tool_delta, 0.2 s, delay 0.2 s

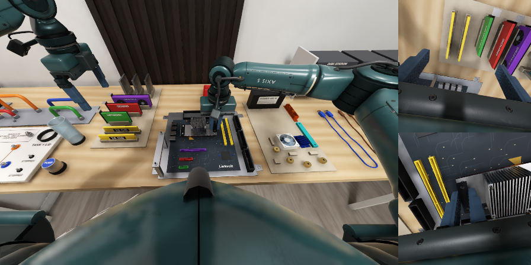R 60 374 348, 0 100 0, -100 0 -4, 15. L -318 236 353, 0 100 0, -3 0 100, 110. Base. Head 0 50. Camera 427, 0 77 64, 100 0 0

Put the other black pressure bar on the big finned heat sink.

R500500513500500500495 B500500500
